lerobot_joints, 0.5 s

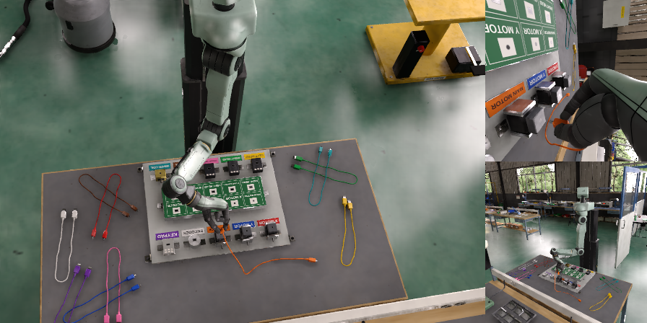R joints 33 -2 108 59 -104 -139, 490 -30 922, 68 22 -70, -29 96 2, 1, tips 21 42 149, 21 70 150, 8 54 75, -14 52 68. Torso joints 729. Base. Camera 1189 -189 2754, -47 13 -87, 13 99 8
{"j1.pos": 32.8, "j2.pos": -2.3, "j3.pos": 108.4, "j4.pos": 59.2, "j5.pos": -104.1, "j6.pos": -138.8, "grip.pos": 1, "thumb_x.pos": 21.0, "thumb_y.pos": 41.8, "thumb_z.pos": 148.8, "index_x.pos": 21.4, "index_y.pos": 70.1, "index_z.pos": 150.0, "middle_x.pos": 8.2, "middle_y.pos": 53.9, "middle_z.pos": 75.4, "ring_x.pos": -13.8, "ring_y.pos": 51.9, "ring_z.pos": 67.6, "t1.pos": 729.0, "forward.pos": 0.0, "left.pos": 0.0, "turn_left.pos": 0.0}

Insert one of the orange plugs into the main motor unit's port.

{"j1.pos": 32.8, "j2.pos": -1.9, "j3.pos": 106.7, "j4.pos": 59.1, "j5.pos": -104.1, "j6.pos": -138.7, "grip.pos": 0, "thumb_x.pos": 21.9, "thumb_y.pos": 49.0, "thumb_z.pos": 146.6, "index_x.pos": 22.4, "index_y.pos": 63.0, "index_z.pos": 147.6, "middle_x.pos": 8.1, "middle_y.pos": 53.8, "middle_z.pos": 75.7, "ring_x.pos": -13.8, "ring_y.pos": 51.2, "ring_z.pos": 67.7, "t1.pos": 729.0, "forward.pos": 0.0, "left.pos": 0.0, "turn_left.pos": 0.0}
